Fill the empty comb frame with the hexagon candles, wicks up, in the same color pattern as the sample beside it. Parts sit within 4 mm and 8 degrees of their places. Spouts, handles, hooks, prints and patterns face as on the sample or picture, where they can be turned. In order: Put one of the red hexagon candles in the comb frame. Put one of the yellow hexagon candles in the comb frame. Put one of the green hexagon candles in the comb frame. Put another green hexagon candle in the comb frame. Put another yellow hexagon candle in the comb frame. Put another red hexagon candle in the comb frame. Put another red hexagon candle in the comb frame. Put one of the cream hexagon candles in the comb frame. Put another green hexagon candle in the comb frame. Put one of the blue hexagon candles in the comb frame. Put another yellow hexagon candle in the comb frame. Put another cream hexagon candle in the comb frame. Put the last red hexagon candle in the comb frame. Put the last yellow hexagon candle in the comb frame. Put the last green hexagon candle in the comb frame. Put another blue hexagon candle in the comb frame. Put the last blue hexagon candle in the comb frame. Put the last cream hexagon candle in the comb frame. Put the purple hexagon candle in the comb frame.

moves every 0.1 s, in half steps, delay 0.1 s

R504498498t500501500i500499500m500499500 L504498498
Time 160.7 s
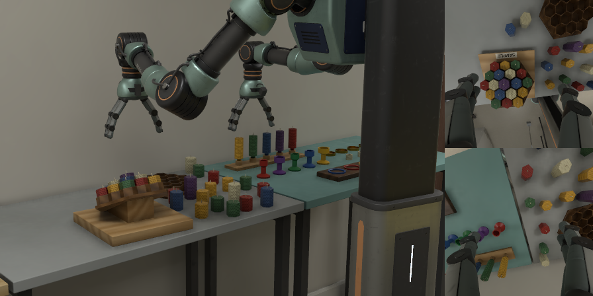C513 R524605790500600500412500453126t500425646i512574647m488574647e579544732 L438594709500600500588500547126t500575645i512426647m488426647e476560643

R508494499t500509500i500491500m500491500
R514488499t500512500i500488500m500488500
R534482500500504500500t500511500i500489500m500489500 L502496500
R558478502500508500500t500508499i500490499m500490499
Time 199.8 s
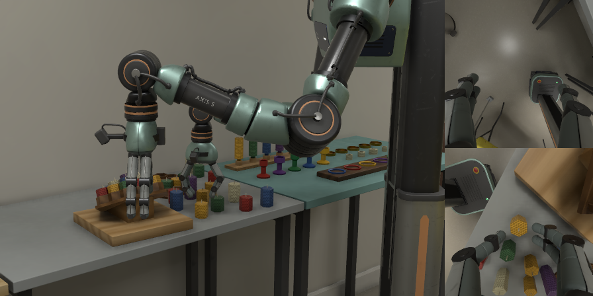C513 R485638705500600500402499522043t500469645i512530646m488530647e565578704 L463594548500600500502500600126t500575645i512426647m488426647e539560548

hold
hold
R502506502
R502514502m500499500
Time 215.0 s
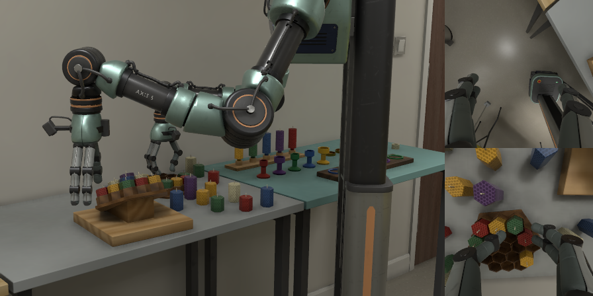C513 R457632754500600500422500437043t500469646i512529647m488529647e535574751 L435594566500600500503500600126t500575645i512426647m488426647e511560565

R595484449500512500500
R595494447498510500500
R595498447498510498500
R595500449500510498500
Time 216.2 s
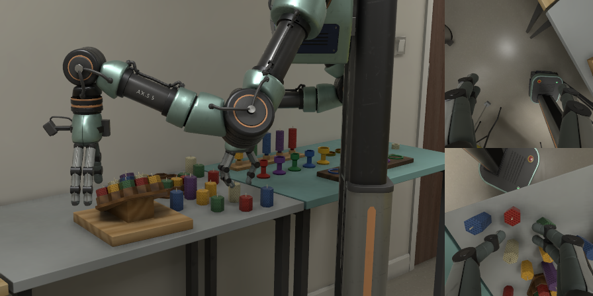C513 R514635723500600500410500456044t500469646i512529647m488530647e591565721 L435594565500600500503500600126t500575645i512426647m488426647e510560565

R520512493
R508504497
hold
hold
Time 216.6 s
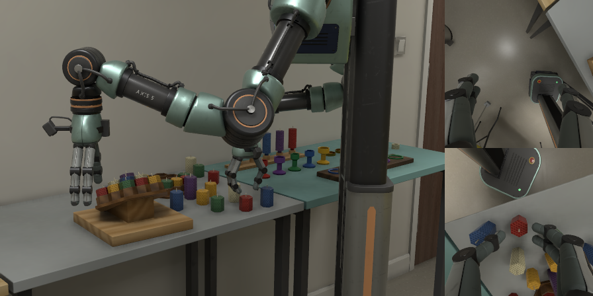C513 R517638721500600500410500457044t500469646i512529647m488530647e595562715 L435594565500600500503500600126t500575645i512426647m488426647e510560566

hold
R502508502500502500500
R502516504500504500500t500501500i500499500m500499500
R502526504t500505499i500496499m500497499
R500532502500502500500t500504500i500496500m500496500
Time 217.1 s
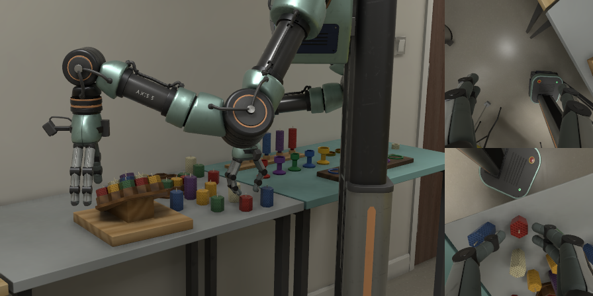C513 R517640722500600500409500458044t500469646i512529647m488530647e594562716 L435594565500600500503500600126t500575645i512426647m488426647e510560566

R500530502t500505500i500495500m500495500
R502520502t500504500i500495500m500496500
R502510502t500504500m500495500
Rt500509497i500493498m500493498
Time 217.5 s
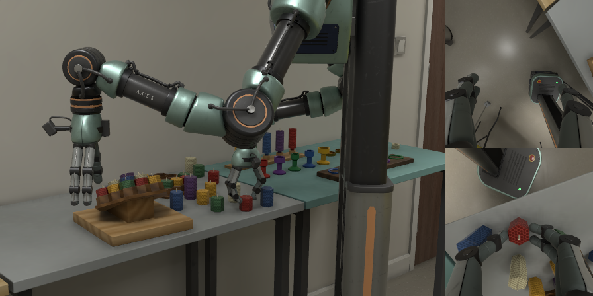C513 R517645722500600500409501459035t500474645i512525647m488526647e593564717 L435594566500600500503500600126t500575645i512426647m488426647e510560566

R500496502t500517494i500487496m500487496
R496492506t500521492i500484495m500485495
R485480515t500518493i500485495m500487496
R472468526498496500500t500517494m500487496
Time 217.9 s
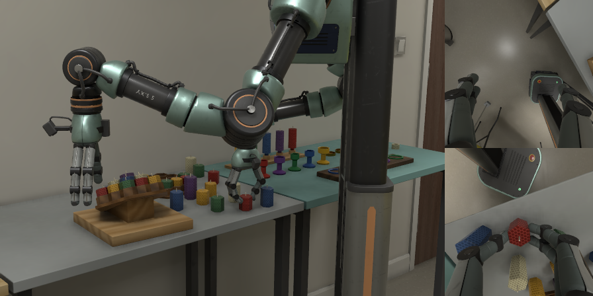C513 R517646722500600500409501459028t500477645i512523646m488522646e592564718 L435594565500600500503500600126t500575645i512426647m488426647e510560565

R457452541498494500500t500513495i500487496m500490497
R445438552500494500500t500509498i500491498m500493499
R438432558500494500500m500494499
R434432563500492500500t500508498
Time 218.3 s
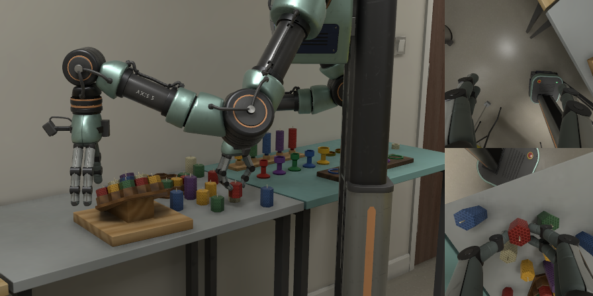C513 R508636730500600500410500456028t500478645i512523646m488522646e587568731 L435594565500600500503500600126t500575645i512426647m488426647e510560566

R432442563500492500500t500509497
R432454563500492500500
R432472563500492500500
R434486561500492500500t500507498i500493498m500495499
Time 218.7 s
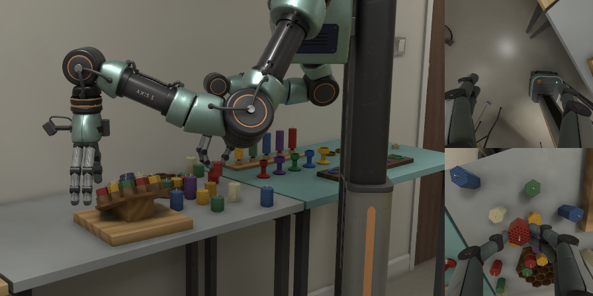C513 R493624743500600500413500451028t500477645i512523646m488522646e571568756 L435594566500600500503500600126t500575645i512426647m488426647e510560565

R434494559500492502500t500505498i500494498m500497499
R434496561500492502500i500495499
R432498563500492502500
R432498561500492500500t500506498
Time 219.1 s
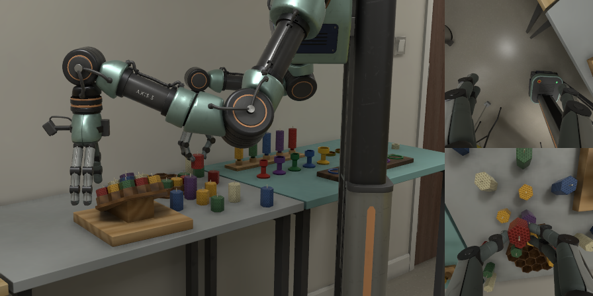C513 R479622755500600500416500446029t500477645i512523646m488522646e557566767 L435594566500600500503500600126t500575645i512426647m488426647e511560565

R434500561500492500500t500507498i500493498m500496499
R434502561500492502500t500508498m500495499
R434510559500492502500t500509498i500492498m500494499
R434518561502492502500t500510497i500491497m500493498
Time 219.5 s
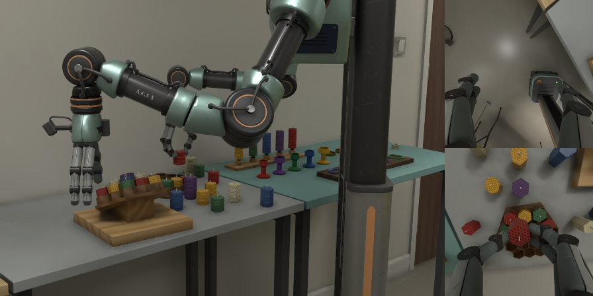C513 R464623769500600499419500441029t500477645i512523647m488522646e544565770 L435594566500600500503500600126t500575645i512426647m488426647e511560565

R436532559502492500500t500511497i500490497
R436540557502492500500t500510497
R441542550500492502500t500509497i500491498m500494498
R453538543502494502500 L502498500
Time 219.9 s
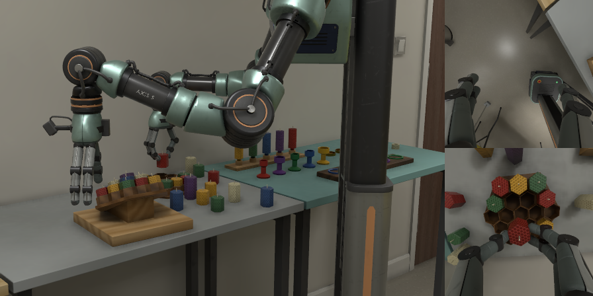C513 R449629781501600499423500436028t500477645i512523646m488522646e527564767 L435594566500600500503500600126t500575645i512426647m488426647e511560565

R468530530502496502500t500508498i500492498m500495499
R483516517
R495506508t500506498i500493498m500497499
R500500502t500505498i500495498m500498499
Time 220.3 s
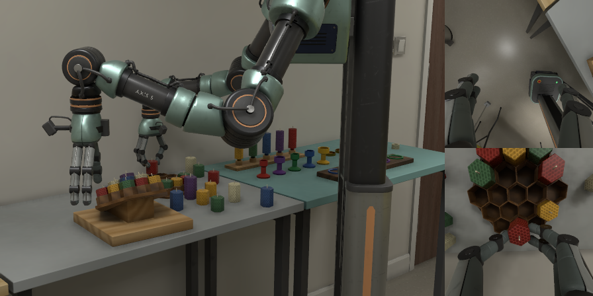C513 R441636788500600500425500434028t500477645i512523647m488522646e516562764 L435594566500600500503500600126t500575645i512426647m488426647e511560565

Rt500504499i500495499
hold
Rt500507498i500494498m500496499
Ri500493498
